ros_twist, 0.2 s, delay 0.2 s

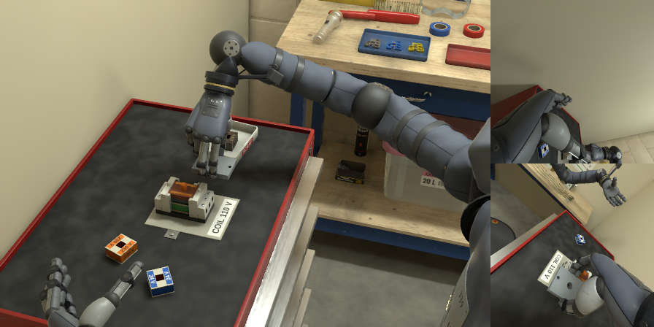R 599 -275 87, 6 0 -100, -2 100 0, 51, tips 15 14 125, 23 80 126, 6 80 125, -10 42 56, -22 42 51. L 592 192 254, 12 -98 16, -97 -8 21, 96, tips 15 12 123, 21 -106 124, 4 -106 125, -13 -107 122, -28 -104 102. Camera 217 728 918, 24 -75 -61, -95 -30 0

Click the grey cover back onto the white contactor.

right_twist: {linear: {x: 0.071, y: 0.107, z: 0.011}, angular: {x: 0.00, y: 0.02, z: 0.00}}
right_gripper: {position: 0.036}
right_thumb: {thumb_x: 0.000, thumb_y: 0.000, thumb_z: 0.000}
right_index: {index_x: 0.000, index_y: 0.000, index_z: 0.000}
right_middle: {middle_x: 0.000, middle_y: 0.000, middle_z: 0.000}
right_ring: {ring_x: 0.000, ring_y: 0.000, ring_z: 0.000}
right_little: {little_x: 0.000, little_y: 0.000, little_z: 0.000}
left_twist: {linear: {x: 0.000, y: 0.000, z: 0.000}, angular: {x: 0.00, y: 0.00, z: 0.00}}
left_gripper: {position: 0.096}
left_thumb: {thumb_x: 0.000, thumb_y: 0.000, thumb_z: 0.000}
left_index: {index_x: 0.000, index_y: 0.000, index_z: 0.000}
left_middle: {middle_x: 0.000, middle_y: 0.000, middle_z: 0.000}
left_ring: {ring_x: 0.000, ring_y: 0.000, ring_z: 0.000}
left_little: {little_x: 0.000, little_y: 0.000, little_z: 0.000}
